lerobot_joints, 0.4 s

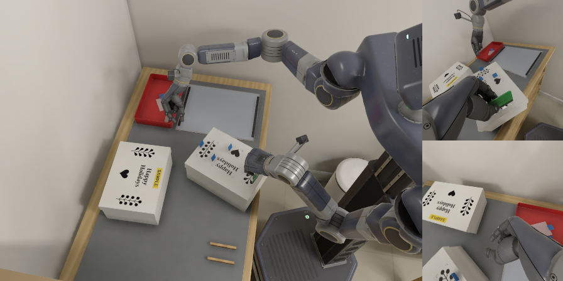R joints 68 77 -86 61 101 -69 27, 542 -402 168, -16 65 -74, 82 -32 -46, 8, tips 15 31 125, 15 63 126, 7 43 74, -10 40 66, -22 40 59. L joints -63 28 21 114 8 -105 0, 305 -127 211, -21 -14 -97, -63 77 2, 1, tips 15 -38 124, 22 -54 124, 4 -55 125, -12 -53 120, -27 -53 109. Torso joints 675. Base. Camera 587 379 1209, -12 -53 -84, -98 21 1
{"right_j1.pos": 68.0, "right_j2.pos": 77.5, "right_j3.pos": -86.1, "right_j4.pos": 60.6, "right_j5.pos": 100.5, "right_j6.pos": -68.5, "right_j7.pos": 27.1, "right_grip.pos": 8, "right_thumb_x.pos": 15.1, "right_thumb_y.pos": 30.9, "right_thumb_z.pos": 124.8, "right_index_x.pos": 15.4, "right_index_y.pos": 63.3, "right_index_z.pos": 125.8, "right_middle_x.pos": 6.6, "right_middle_y.pos": 43.5, "right_middle_z.pos": 74.2, "right_ring_x.pos": -10.1, "right_ring_y.pos": 40.0, "right_ring_z.pos": 65.9, "right_little_x.pos": -21.7, "right_little_y.pos": 39.5, "right_little_z.pos": 59.3, "left_j1.pos": -62.9, "left_j2.pos": 27.7, "left_j3.pos": 20.9, "left_j4.pos": 113.7, "left_j5.pos": 8.0, "left_j6.pos": -105.4, "left_j7.pos": 0.1, "left_grip.pos": 1, "left_thumb_x.pos": 14.9, "left_thumb_y.pos": -38.2, "left_thumb_z.pos": 124.4, "left_index_x.pos": 21.6, "left_index_y.pos": -53.7, "left_index_z.pos": 124.5, "left_middle_x.pos": 4.2, "left_middle_y.pos": -54.7, "left_middle_z.pos": 125.0, "left_ring_x.pos": -11.9, "left_ring_y.pos": -53.1, "left_ring_z.pos": 120.3, "left_little_x.pos": -27.4, "left_little_y.pos": -53.3, "left_little_z.pos": 108.6, "t1.pos": 675.4, "forward.pos": 0.0, "left.pos": 0.0, "turn_left.pos": 0.0}

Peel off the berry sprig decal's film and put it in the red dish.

{"right_j1.pos": 76.3, "right_j2.pos": 79.0, "right_j3.pos": -92.4, "right_j4.pos": 80.7, "right_j5.pos": 90.2, "right_j6.pos": -57.5, "right_j7.pos": 48.5, "right_grip.pos": 9, "right_thumb_x.pos": 15.1, "right_thumb_y.pos": 30.7, "right_thumb_z.pos": 124.8, "right_index_x.pos": 15.3, "right_index_y.pos": 63.5, "right_index_z.pos": 125.8, "right_middle_x.pos": 6.6, "right_middle_y.pos": 43.3, "right_middle_z.pos": 74.2, "right_ring_x.pos": -10.2, "right_ring_y.pos": 40.2, "right_ring_z.pos": 65.5, "right_little_x.pos": -20.9, "right_little_y.pos": 39.7, "right_little_z.pos": 58.6, "left_j1.pos": -56.9, "left_j2.pos": 30.2, "left_j3.pos": 23.2, "left_j4.pos": 111.1, "left_j5.pos": 9.7, "left_j6.pos": -101.8, "left_j7.pos": -5.8, "left_grip.pos": 0, "left_thumb_x.pos": 15.1, "left_thumb_y.pos": -53.4, "left_thumb_z.pos": 118.6, "left_index_x.pos": 20.6, "left_index_y.pos": -45.0, "left_index_z.pos": 120.9, "left_middle_x.pos": 4.5, "left_middle_y.pos": -51.5, "left_middle_z.pos": 123.7, "left_ring_x.pos": -11.8, "left_ring_y.pos": -50.6, "left_ring_z.pos": 119.7, "left_little_x.pos": -26.9, "left_little_y.pos": -52.8, "left_little_z.pos": 108.6, "t1.pos": 674.7, "forward.pos": -0.1, "left.pos": -0.2, "turn_left.pos": 0.0}
